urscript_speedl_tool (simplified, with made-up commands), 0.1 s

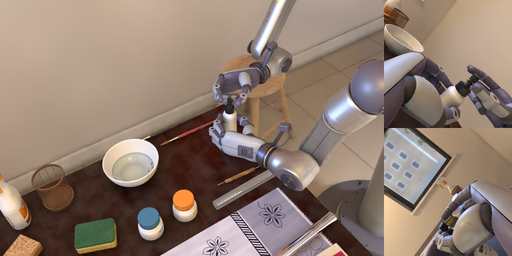R 44 740 820, -17 -2 -98, -98 -2 17, 11, tips 16 28 137, 24 74 138, 5 36 98, -11 30 88. L 44 795 808, -12 18 98, 99 5 12, 30, tips 16 -28 136, 25 -75 137, 6 -74 138, -14 -73 134. Camera 901, -5 71 70, 100 7 0

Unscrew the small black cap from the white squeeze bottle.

right: speedl(in_tool([-0.001, -0.006, 0.000, -0.53, -0.07, 0.00]), a=5)
right: rq_move(229)
right: set_thumb([0.000, 0.000, 0.000])
right: set_index([0.000, 0.000, 0.000])
right: set_middle([0.000, 0.000, 0.000])
right: set_ring([0.000, 0.000, 0.000])
left: speedl(in_tool([0.001, 0.005, -0.001, 0.64, -0.02, -0.12]), a=5)
left: rq_move(218)
left: set_thumb([0.000, 0.000, 0.000])
left: set_index([0.000, 0.000, 0.000])
left: set_middle([0.000, 0.000, 0.000])
left: set_ring([0.000, 0.000, 0.000])
